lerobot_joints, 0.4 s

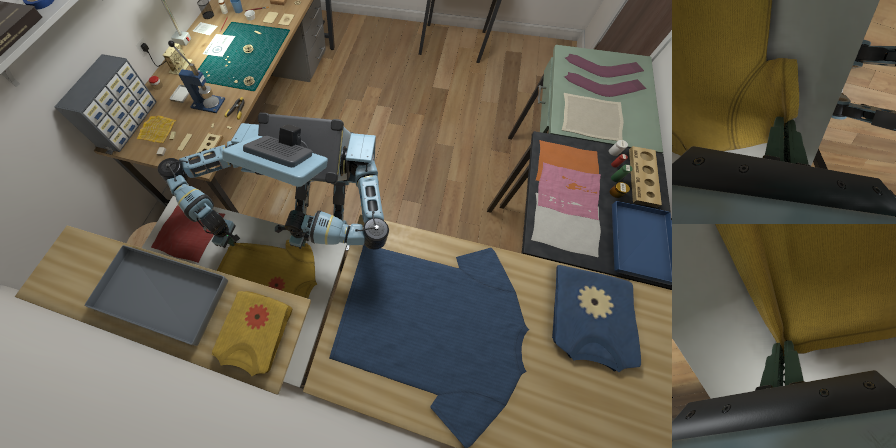R joints 136 63 -102 121 94 -84 -26, 452 -285 24, 0 3 -100, 99 -12 0, 4. L joints 125 22 -86 117 92 -92 -2, 408 36 36, -1 -3 -100, -99 13 1, 4. Torso joints 270. Base. Camera 948 386 1382, -43 -15 -89, -18 98 -7
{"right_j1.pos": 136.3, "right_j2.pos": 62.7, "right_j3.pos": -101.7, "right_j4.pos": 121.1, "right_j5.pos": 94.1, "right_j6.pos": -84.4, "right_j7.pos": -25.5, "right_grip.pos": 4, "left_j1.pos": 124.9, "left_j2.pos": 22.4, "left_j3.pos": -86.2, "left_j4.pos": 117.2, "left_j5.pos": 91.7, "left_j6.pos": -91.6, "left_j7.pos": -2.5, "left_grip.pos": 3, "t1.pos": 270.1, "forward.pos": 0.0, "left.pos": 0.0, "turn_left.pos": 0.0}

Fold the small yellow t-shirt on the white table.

{"right_j1.pos": 138.0, "right_j2.pos": 65.4, "right_j3.pos": -101.4, "right_j4.pos": 121.9, "right_j5.pos": 97.6, "right_j6.pos": -82.5, "right_j7.pos": -27.7, "right_grip.pos": 1, "left_j1.pos": 128.3, "left_j2.pos": 23.6, "left_j3.pos": -81.7, "left_j4.pos": 113.2, "left_j5.pos": 97.2, "left_j6.pos": -92.1, "left_j7.pos": -7.1, "left_grip.pos": 0, "t1.pos": 270.8, "forward.pos": 0.0, "left.pos": 0.0, "turn_left.pos": 0.0}
